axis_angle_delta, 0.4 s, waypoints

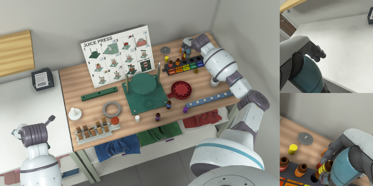R 360 -976 120, 1 0 -100, 55 -84 1, 18, tips 21 39 153, 34 77 155, 8 78 154. L 808 -34 291, 0 0 -100, -100 0 0, 119, tips 21 13 152, 30 -130 154, 6 -130 154. Base. Camera 157 163 1406, 23 -48 -84, -91 -41 -1

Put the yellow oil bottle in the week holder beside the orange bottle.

right position: -0.1 -0.1 -1.1; rotation: -0.93 -0.37 -0.03 1.0; gripper: 0.3; thumb: 0.1 1.0 -0.3; index: -0.1 -0.5 -0.2; middle: 0.0 -0.6 -0.2
left position: 0.0 0.0 0.0; thumb: 0.0 0.0 0.0; index: 0.0 0.0 0.0; middle: 0.0 0.0 0.0
base: 0.0 0.0 0.0
